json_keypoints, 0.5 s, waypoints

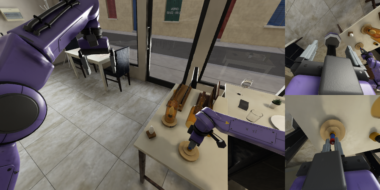R 373 -323 98, 0 0 -100, 64 -77 0, 16. L 578 90 456, 0 0 -100, 0 -100 0, 94. Base. Camera 135 -14 656, 77 -12 -62, -16 -99 0
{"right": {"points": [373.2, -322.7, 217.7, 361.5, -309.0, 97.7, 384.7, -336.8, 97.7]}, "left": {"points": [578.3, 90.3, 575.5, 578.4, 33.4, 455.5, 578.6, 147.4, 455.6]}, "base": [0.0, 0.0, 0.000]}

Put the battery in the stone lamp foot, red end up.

{"right": {"points": [373.4, -323.0, 202.7, 366.8, -315.3, 82.7, 379.9, -330.9, 82.8]}, "left": {"points": [578.2, 90.4, 575.5, 578.4, 33.5, 455.5, 578.5, 147.5, 455.6]}, "base": [0.0, 0.0, 0.001]}
